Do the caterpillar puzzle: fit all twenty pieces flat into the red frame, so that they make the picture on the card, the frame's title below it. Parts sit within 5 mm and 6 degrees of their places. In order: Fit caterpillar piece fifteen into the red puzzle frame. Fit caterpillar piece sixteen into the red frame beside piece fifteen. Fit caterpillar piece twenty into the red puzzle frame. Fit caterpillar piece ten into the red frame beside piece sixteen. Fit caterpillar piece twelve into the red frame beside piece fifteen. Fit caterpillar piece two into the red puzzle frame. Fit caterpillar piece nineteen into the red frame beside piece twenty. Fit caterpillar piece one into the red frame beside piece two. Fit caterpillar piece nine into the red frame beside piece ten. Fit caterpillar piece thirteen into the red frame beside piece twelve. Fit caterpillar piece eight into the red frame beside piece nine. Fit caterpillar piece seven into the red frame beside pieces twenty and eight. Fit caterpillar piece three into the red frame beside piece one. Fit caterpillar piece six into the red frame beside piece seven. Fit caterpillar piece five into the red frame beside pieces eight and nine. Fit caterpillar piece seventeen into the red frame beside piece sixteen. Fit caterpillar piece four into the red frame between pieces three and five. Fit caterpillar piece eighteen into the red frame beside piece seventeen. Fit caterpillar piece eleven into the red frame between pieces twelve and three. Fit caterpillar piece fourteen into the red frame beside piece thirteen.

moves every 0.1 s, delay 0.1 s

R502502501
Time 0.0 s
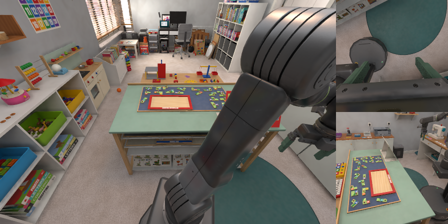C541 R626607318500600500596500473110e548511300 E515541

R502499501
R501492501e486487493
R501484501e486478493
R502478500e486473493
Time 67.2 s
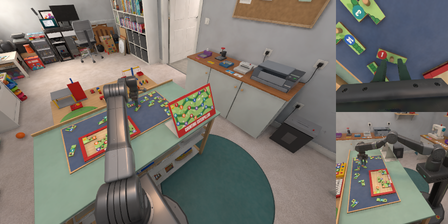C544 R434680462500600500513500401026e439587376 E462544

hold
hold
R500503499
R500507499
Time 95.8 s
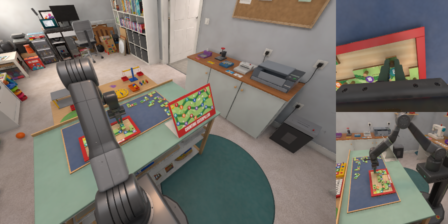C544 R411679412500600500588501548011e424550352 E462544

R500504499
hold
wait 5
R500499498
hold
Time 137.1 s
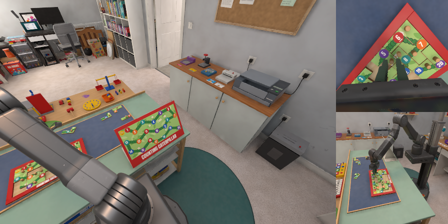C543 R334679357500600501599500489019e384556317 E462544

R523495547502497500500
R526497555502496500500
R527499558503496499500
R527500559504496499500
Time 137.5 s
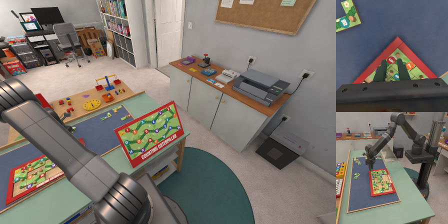C543 R343676376500600504600500493025e390555326 E462544

R527501559504496500500
R528501559503497500500
R528501559503497500500
R528502558503496500500
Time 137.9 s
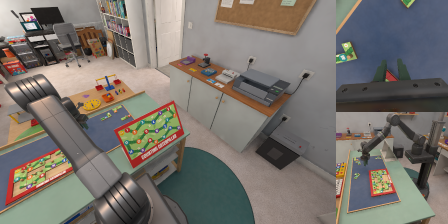C543 R355675400500600508600500499025e396559338 E462544

R528502558503496500500
R528503559504496500500
R528503559504496500500
R527503559503497500500
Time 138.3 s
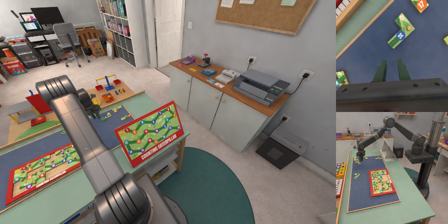C543 R367675425500599513600500505025e403567351 E462544

R528504559503497500500
R528505559504496501500
R526505554503496501500
R522507546503497500500
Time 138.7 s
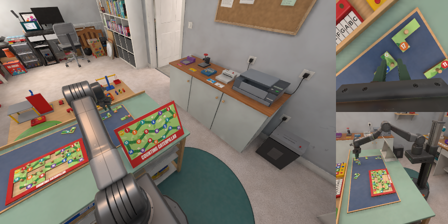C543 R379676450498598517600500510025e410580363 E462544

R516510535
R510512523502499500500
R505511513
hold
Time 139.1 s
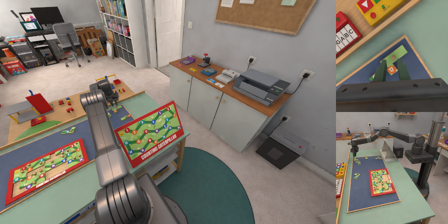C543 R386679464498598520599500513025e415595370 E462544

R500503502
hold
hold
hold
R500507502
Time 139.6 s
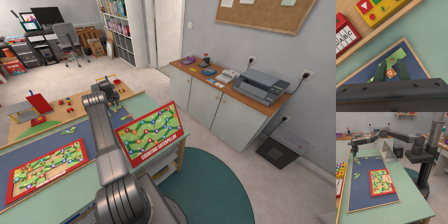C543 R387680466497598521599500513025e415597370 E462544

R500511502
R500515502
R500515502
R500513501
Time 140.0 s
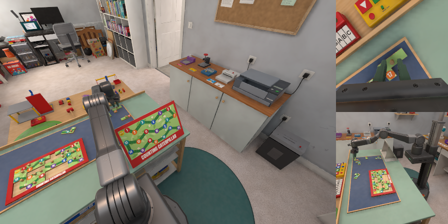C543 R387683466497598521599500513025e415599371 E462544

R500509501
hold
hold
R500502502500500500475
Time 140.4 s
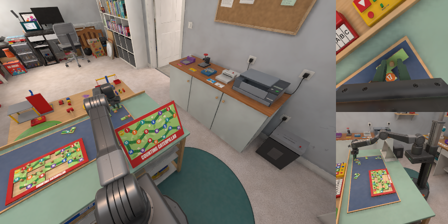C543 R387687466497598521599500513025e415601371 E462544

hold
hold
hold
hold
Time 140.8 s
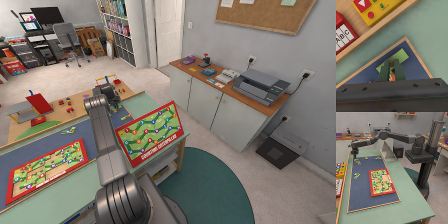C543 R387687466497598521599500513011e415602371 E462544

hold
R500493501
R499483500
R497478495
R495480487
R489485474
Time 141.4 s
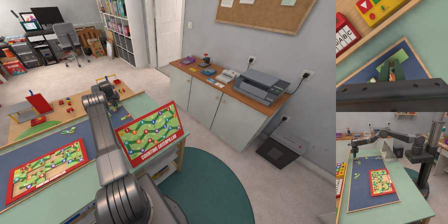C543 R386681465497598521599500513011e415595370 E462544

R484490461
R481495451499501500500
R479497445
R478500444499501500500
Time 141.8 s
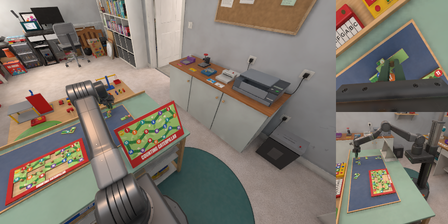C543 R379675446497598521599500512011e410571358 E462544

R478501444
R478501444499501500500
R479501443
R479501443500501500500
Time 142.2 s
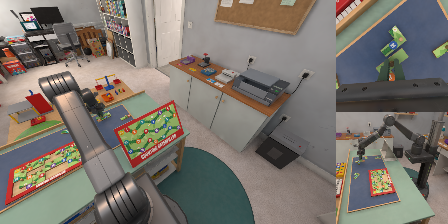C543 R371674424498598521599500511011e405561349 E462544

R478502444
R477502444499501500500
R478502444499501500500
R478502444499501500500
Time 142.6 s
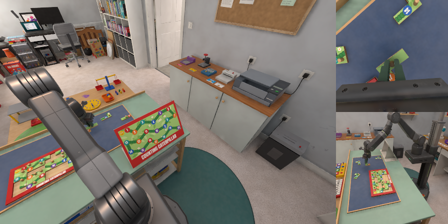C543 R361674400498598521600500510011e399552335 E462544

R478502444500501500500
R478502444
R478502444499501500500
R479503443
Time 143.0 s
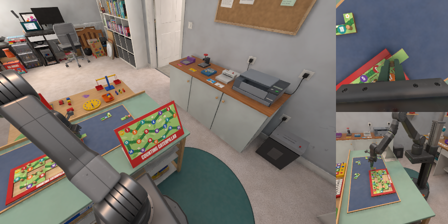C543 R351674375498598522600500509011e393547321 E462544

R478503443499501500500
R478503444
R479504445500501500500
R481505452
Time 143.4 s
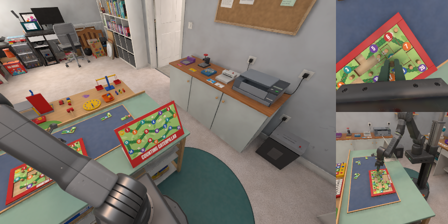C543 R342675350499598521600499507010e387545306 E462544

R485506462
R490509475
R494511485
R497514494
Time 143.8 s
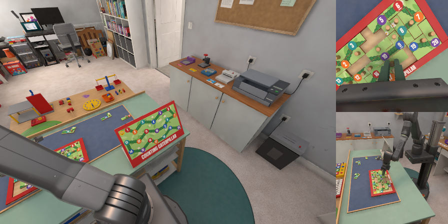C543 R335677333499598522600499506010e383547296 E462544

R499514499
R500511501
R500506501
hold
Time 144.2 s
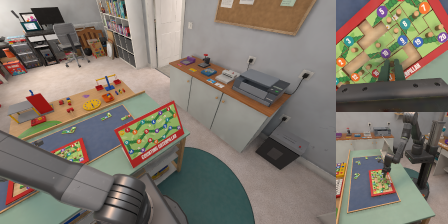C543 R334682331499598521600499506010e381550295 E462544

hold
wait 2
R500504501
R500506501
R500507501
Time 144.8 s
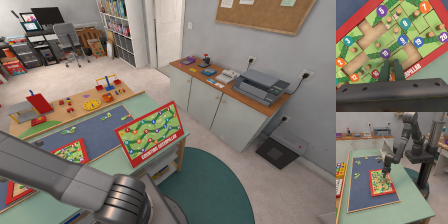C543 R334682331499598521600500506010e380550295 E462544

R500507501
R500507501
R499506501
hold
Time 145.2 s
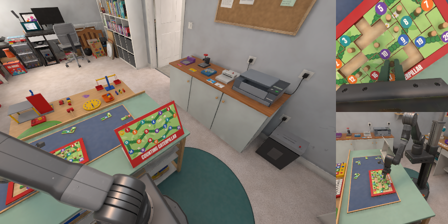C543 R334685331499598521600499506010e379552295 E462544

R500502501
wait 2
R500502501500501500510
R500502501500501500509
hold
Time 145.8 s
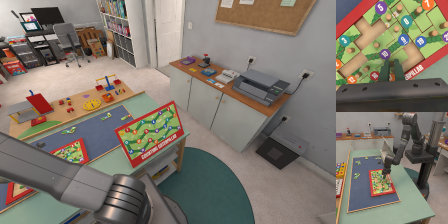C543 R334685331499598521600500506011e379552295 E462544

hold
hold
hold
R500496502
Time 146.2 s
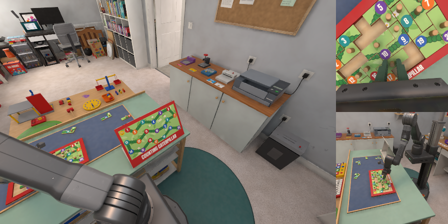C543 R334686331499598521600500505020e379553295 E462544

R500488502
R504483503499500500506
R509482507499502500500
R519486515499505500500
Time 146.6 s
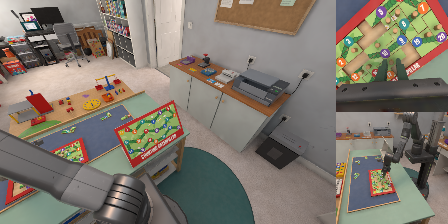C543 R335680331499598521600500505020e381549295 E462544

R531491523498509500500
R541495530497512500500
R547498535497513500500
R550499538497514500500
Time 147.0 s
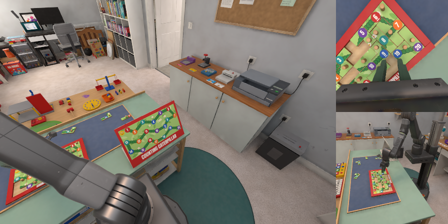C543 R349676342502598518600500491026e388543301 E462544

R552500538497515501500
R552500538497515501500
R552501538497514500500
R551502538497514500500
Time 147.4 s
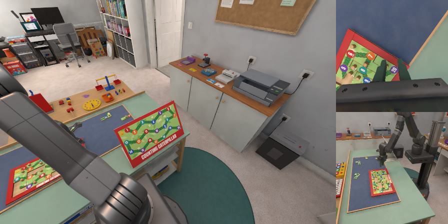C543 R372675357503599513595501470026e398539314 E462544

R551502537497515501500
R551502538497515501500
R552502538497514501500
R551503538497514501500
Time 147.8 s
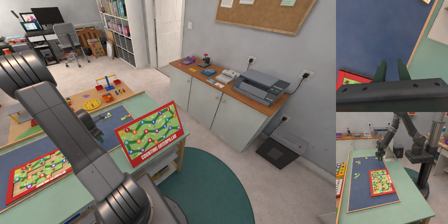C543 R394675373504600507586500450026e409538328 E462544

R551503538498514501500
R551504537498515501500
R551504538498515502500
R548505535498513502500
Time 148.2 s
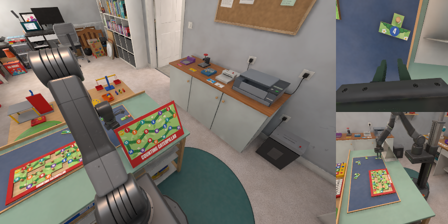C543 R418676390502600502572500430026e426540344 E462544

R541507530498511501500
R530510523499508501500
R519513515500506500500
R510512508500503500500
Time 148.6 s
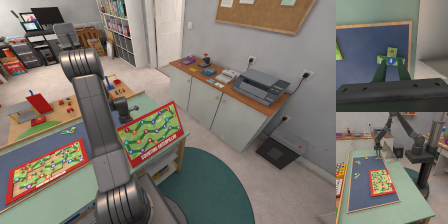C543 R431679399500600500563500422026e433543351 E462544

R503507504500501500500
R501503502
hold
hold
R500506501
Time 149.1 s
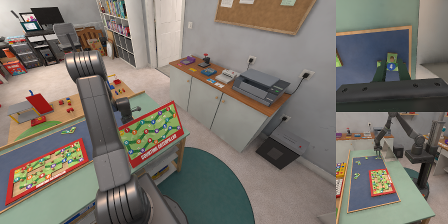C543 R433681401500600500561500421026e435545354 E462544

R500511501
R500514501
R500514502
R500512502
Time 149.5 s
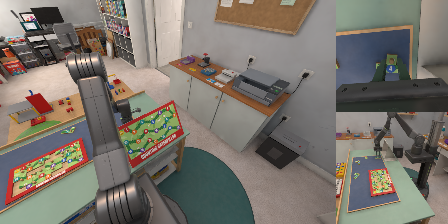C543 R433685401500600500561500421026e434547355 E462544

R501509501
hold
hold
R500502501500500500475
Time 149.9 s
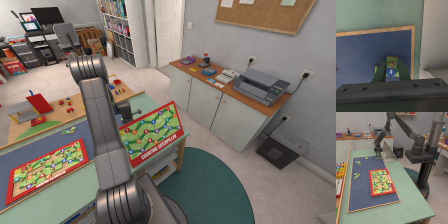C543 R433687401500600500561500421026e434550357 E462544

hold
hold
hold
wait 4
R500492501
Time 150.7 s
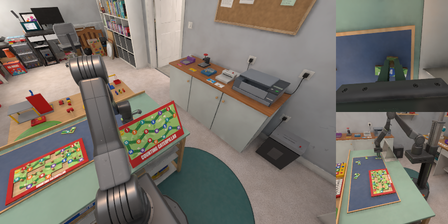C543 R433687401500600500561500421011e433550357 E462544

R499483501
R493478499500497500500
R485480495499493500500
R471485489499488500500
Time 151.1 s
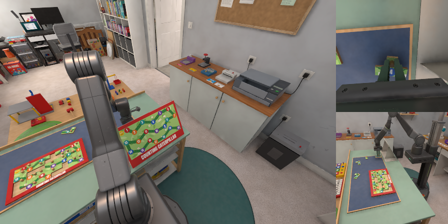C543 R431680400500600500564500423011e434545353 E462544

R458490484500482500500
R448495479500478500500
R443498477500476500500
R441499476499475500500
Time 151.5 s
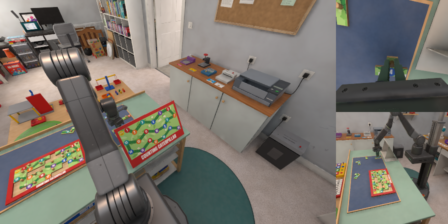C543 R412675392500600500582500443011e425541345 E462544

R440500476499474501500
R440501476500474501500
R440501476500474501500
R440501476499474500500
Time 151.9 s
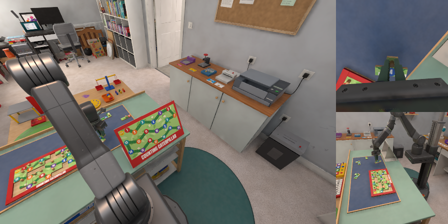C543 R386675381500600501598500479011e411542336 E462544

R440502476499475500500
R440502476500475501500
R440502476500475501500
R441502476499474501500
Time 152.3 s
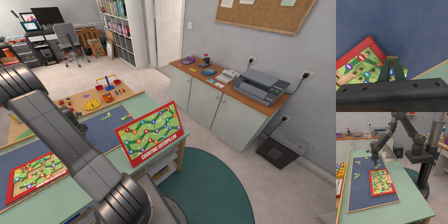C543 R361675371500600501599500517011e399545327 E462544

R441503476499474501500
R440503476500475501500
R441504477500475500500
R449505480500478500500
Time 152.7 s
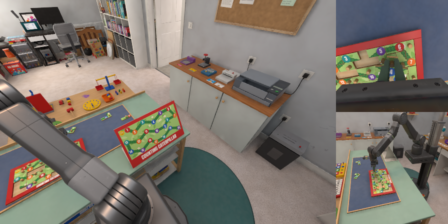C543 R335675360500600500585500552011e387553318 E462544

R459507484500482501500
R472509490500488501500
R483511494499493500500
R493513498
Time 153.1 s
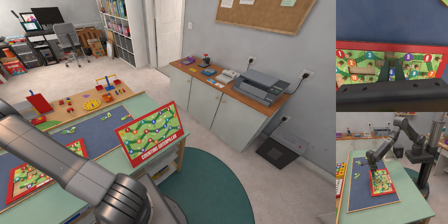C543 R319678353500600500570500572011e378563313 E462544

R498514500
R500511501500500501500
R500507501
hold
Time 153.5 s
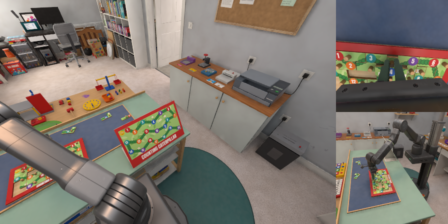C543 R318683353500600500569500572011e376565313 E462544

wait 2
R500503501
R500505501
R500507501
R500508502
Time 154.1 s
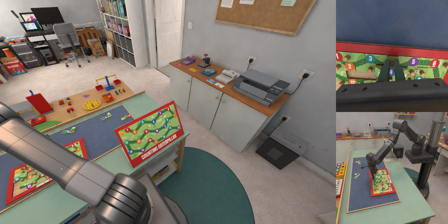C543 R318683353500600500569500572011e376566313 E462544

R500507502
R500506501
R500504501
hold
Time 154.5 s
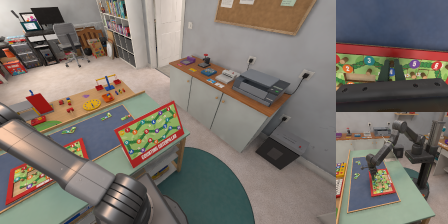C543 R318686353499600500569500572011e375568314 E462544

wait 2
R501502501500500500510
R501502501500500500508
hold
R500502501
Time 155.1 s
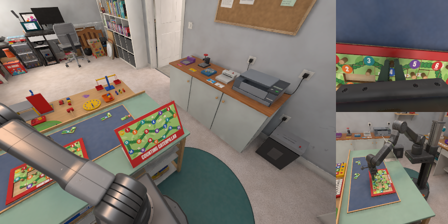C543 R318686353500600500569500572020e375568314 E462544

hold
hold
R500496501
R500488501
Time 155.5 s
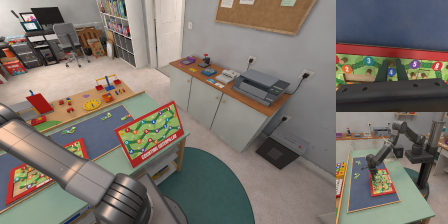C543 R318686353500600500569500572019e375568314 E462544

R501483504500500500506
R501482511
R502485522500502500500
R502490535500503500500
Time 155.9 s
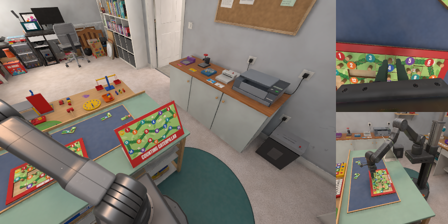C543 R318678356499600500569500572021e377564314 E462544

R504495547499504500500
R504499554499505500500
R505501557500505500500
R505503558500505499500
